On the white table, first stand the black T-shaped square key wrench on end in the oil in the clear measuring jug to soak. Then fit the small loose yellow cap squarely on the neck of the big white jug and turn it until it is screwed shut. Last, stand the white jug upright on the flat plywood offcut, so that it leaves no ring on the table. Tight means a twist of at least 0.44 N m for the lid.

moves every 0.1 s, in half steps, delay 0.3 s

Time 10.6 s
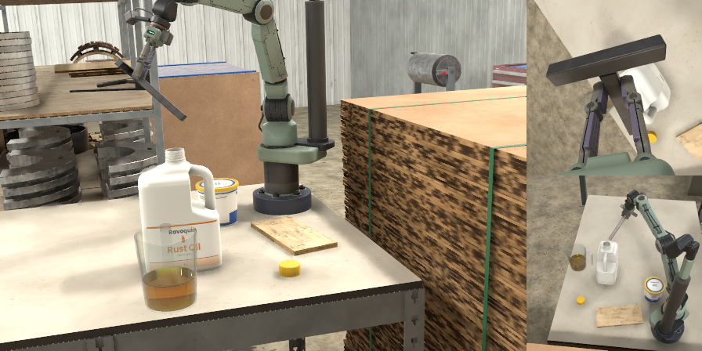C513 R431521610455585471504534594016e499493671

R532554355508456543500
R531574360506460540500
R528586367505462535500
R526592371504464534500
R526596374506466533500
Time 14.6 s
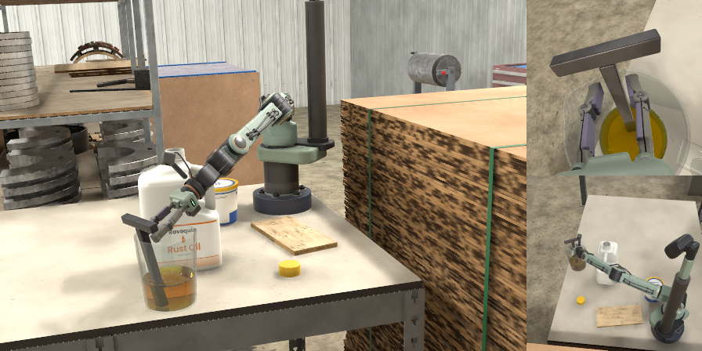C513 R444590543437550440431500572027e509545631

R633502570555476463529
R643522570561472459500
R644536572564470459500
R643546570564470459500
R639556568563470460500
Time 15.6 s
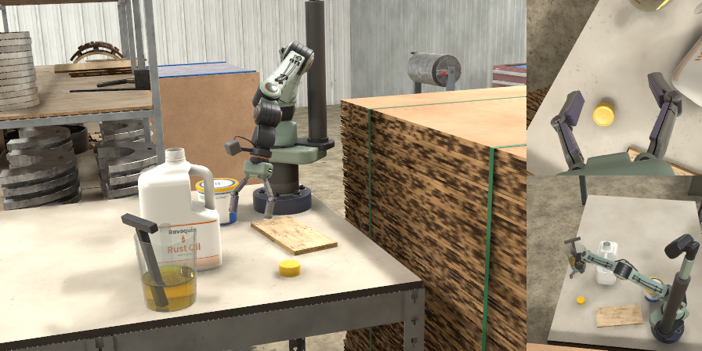C513 R494595570484596478411495545070e518522640

R524564513
R507540503
hold
hold
R498500501
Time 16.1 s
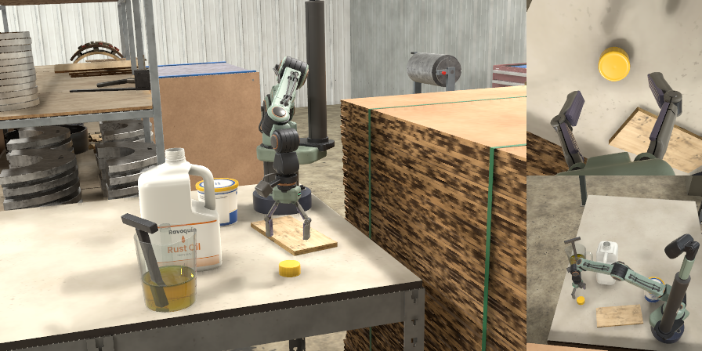C513 R508611577499600500406500535070e516530635

hold
hold
R500524500
R499548498502500499492
R499564498
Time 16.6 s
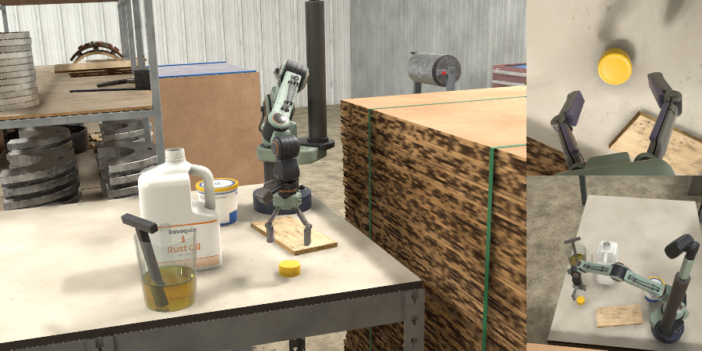C513 R508612577500600500406500535070e515531635

R499564498
R500556500
R500548500
R500532500
hold
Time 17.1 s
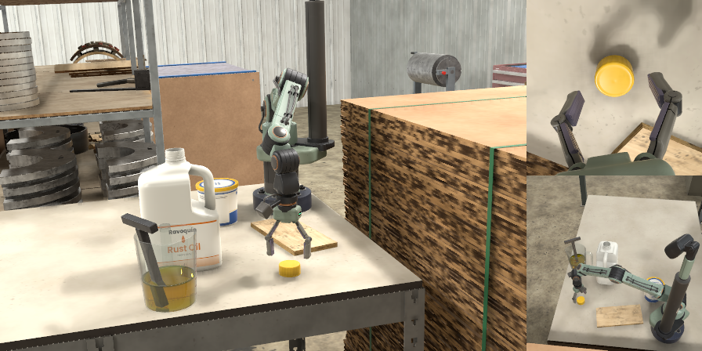C513 R507621577500600500406500535070e515538633

hold
hold
hold
hold
R500500500500500500460
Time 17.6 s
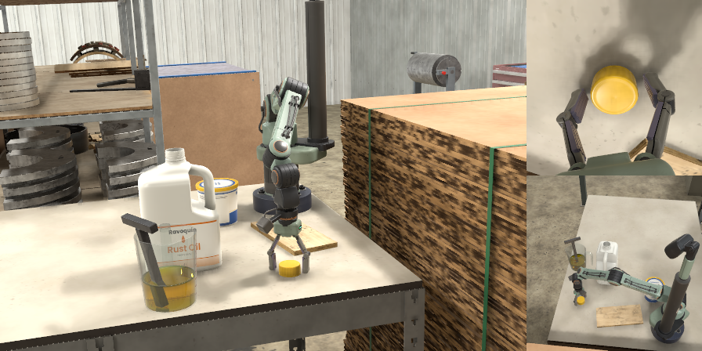C513 R507627577500600500406500535062e515541632

R500500500500500500460
R500500500500500500460
hold
R500500500500500500460
R500500500500500500490
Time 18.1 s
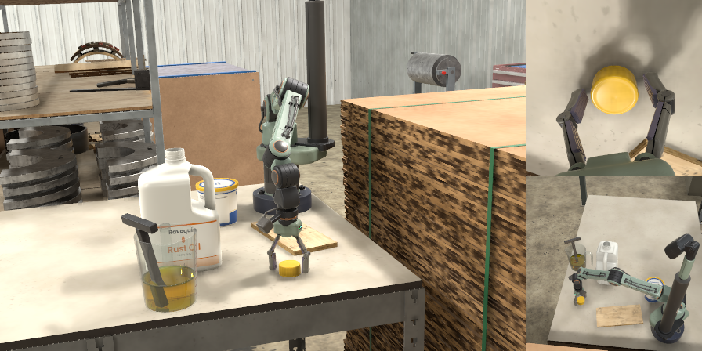C513 R507627577500600500406500535060e515541632

R500484500500500500490
R500456500500500500490
R495420503
R483390507500498500500
R469374515500496500500
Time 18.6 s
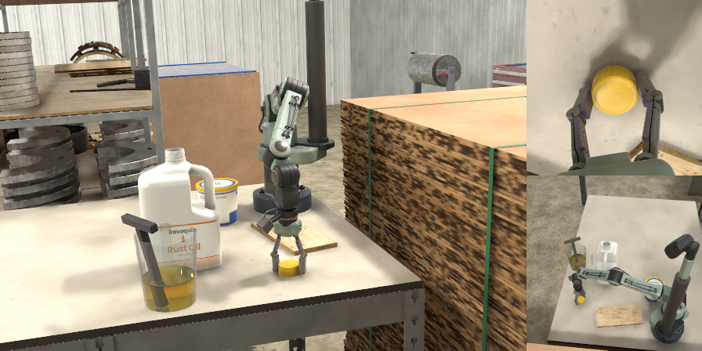C513 R507626577500600500406500535047e515539632

R455366520500494500500
R446366524500492500500
R440366526500492500500
R435370529500492500500
R430372530500492500500
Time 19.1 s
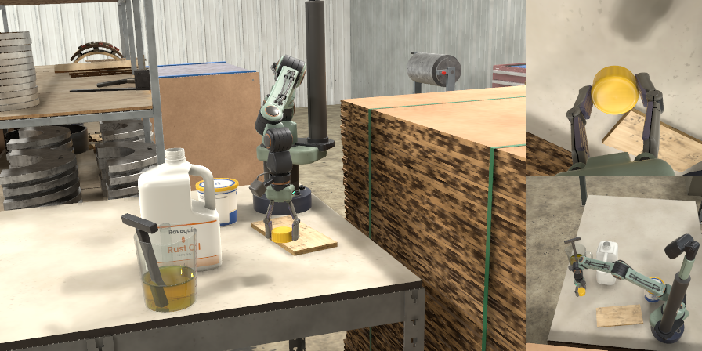C513 R502602579500600500405500532047e512523639

R427376532501490502500
R421378534503488500500
R415384536503488500500
R409388538500488500500
R402396542500488500500
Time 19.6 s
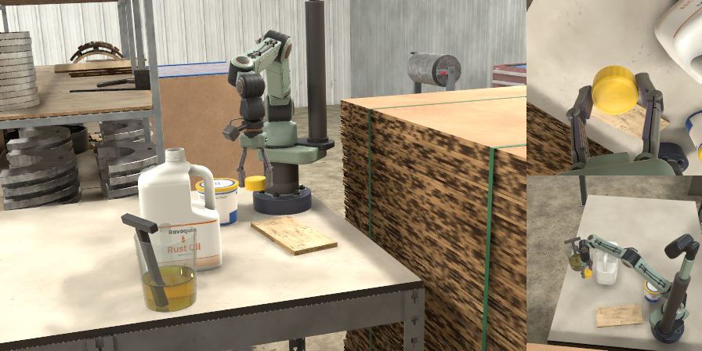C513 R488575585500600499404500526047e503511647

R396404544500486500500
R390422549500486500500
R384444551500486500500
R392468548500486500500
R406486540500488500500
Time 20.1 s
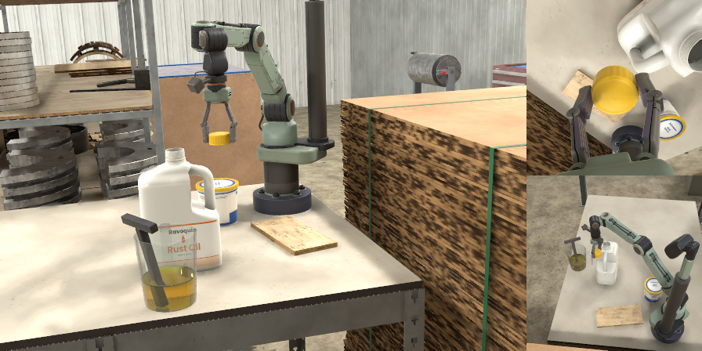C513 R469553594500600500401500517047e485508655

R434496528
R463500514500496500500
hold
hold
R500500500
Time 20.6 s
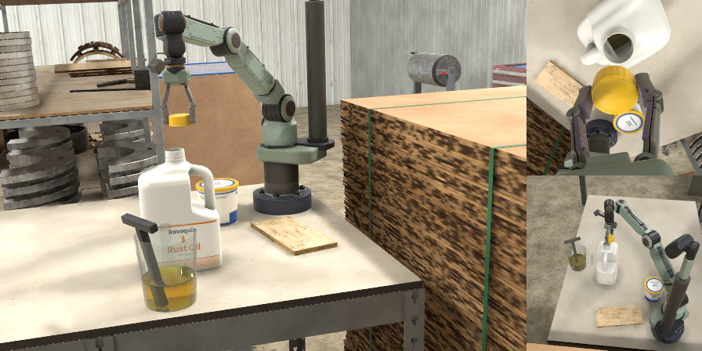C513 R449547602500600500400500509047e474511659

hold
R500504497
R500518486
R499534471
R499546464
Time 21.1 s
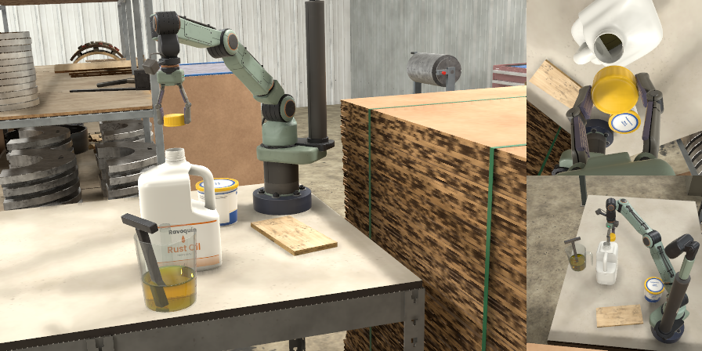C513 R448547602500600500400500508047e474511659

R499550464
R500548476e505520479
R500544486e508508487
R499538496
R499532498
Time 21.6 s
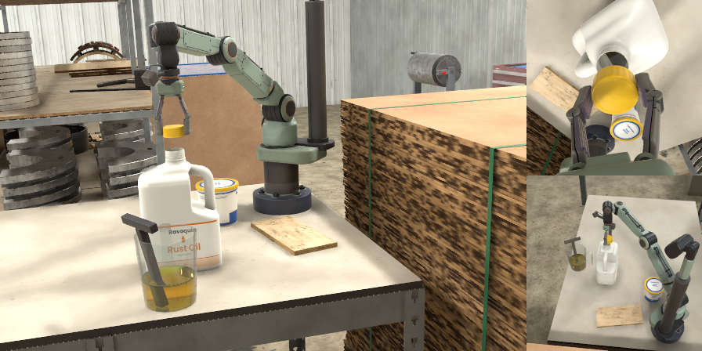C513 R448555597500600500400500508047e473517654

R500530500
R500526500
R500518503
hold
R500504500
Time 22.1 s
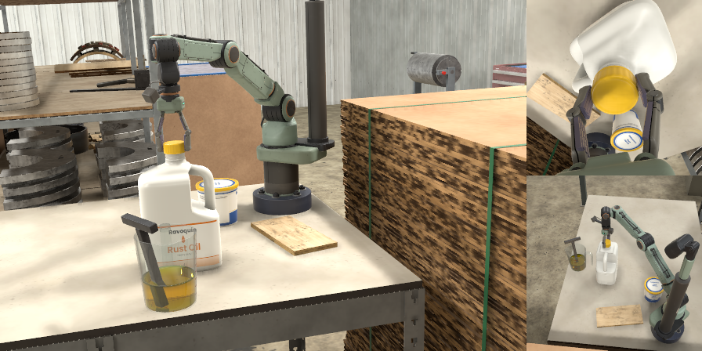C513 R448562596500600500400500509047e475517652

hold
hold
hold
R500504500500530500500
R500506500499564498500
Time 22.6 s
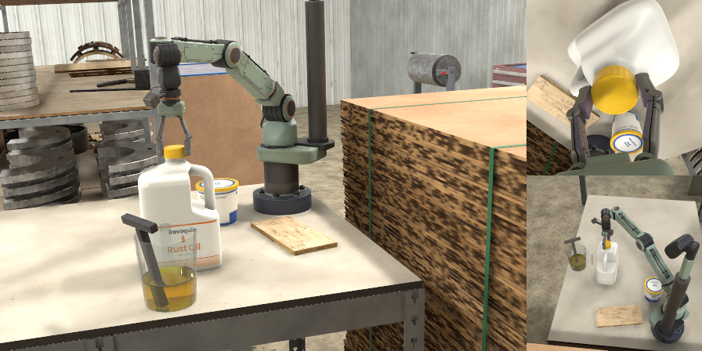C513 R448564596500600500400500509047e475517652

R500506500499602498500
R500506500499624498500
R500508500499638498500
R500508500499644498500
R500508500499646498500
